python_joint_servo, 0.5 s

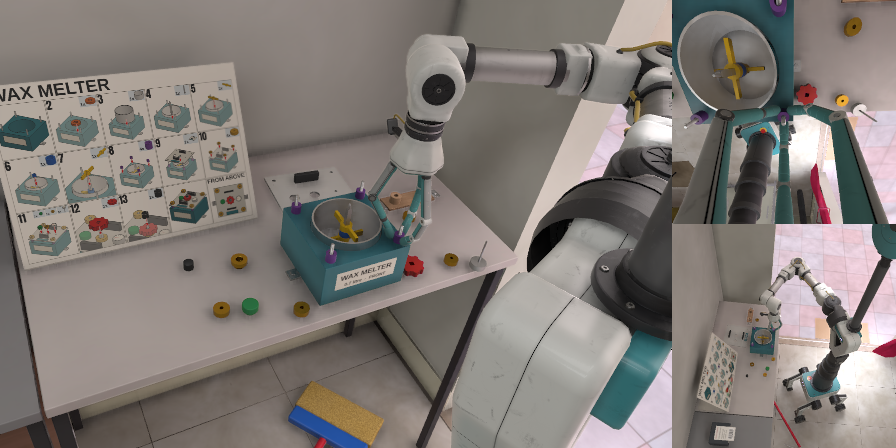R joints 91 80 -92 122 -91 88 4, 370 -314 106, -3 1 -100, -79 -62 2, 14, tips 0 -13 199, 10 6 200, -13 8 199. Torso joints 317. Base. Camera 0 390 753, 45 -63 -64, -74 -66 13
arm.servo_j([1.595, 1.394, -1.608, 2.134, -1.596, 1.532, 0.074])
arm.gripper.move(0.014)
arm.move_thumb(0.000, -0.013, 0.199)
arm.move_index(0.010, 0.006, 0.200)
arm.move_middle(-0.013, 0.008, 0.199)
torso.move(0.317)
base.move(0.000, 0.000, 0.000)

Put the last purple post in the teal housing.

arm.servo_j([1.591, 1.395, -1.610, 2.134, -1.601, 1.526, 0.075])
arm.gripper.move(0.026)
arm.move_thumb(0.000, -0.020, 0.199)
arm.move_index(0.017, 0.010, 0.200)
arm.move_middle(-0.018, 0.011, 0.199)
